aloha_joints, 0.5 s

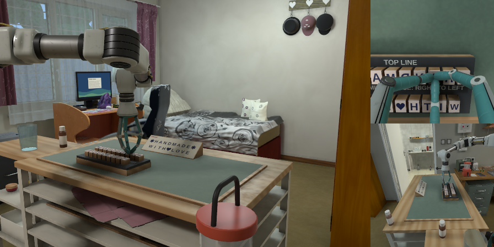R joints 88 108 -103 103 -93 74 -21, 279 -577 73, 2 -1 -100, -96 -29 -1, 2, tips 0 -3 200, 8 5 199, -4 8 199. Torso joints 528. Base. Camera -964 -632 398, 98 -14 -17, -14 -99 0
[1.530, 1.883, -1.803, 1.796, -1.628, 1.288, -0.369, 0.01, 0.000, -0.003, 0.200, 0.008, 0.005, 0.199, -0.004, 0.008, 0.199, 0.528, 0.000, 0.000, 0.000]

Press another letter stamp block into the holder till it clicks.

[1.561, 1.910, -1.807, 1.790, -1.627, 1.325, -0.405, 0.01, 0.000, -0.004, 0.201, 0.007, 0.004, 0.200, -0.003, 0.007, 0.200, 0.526, 0.000, 0.000, 0.000]
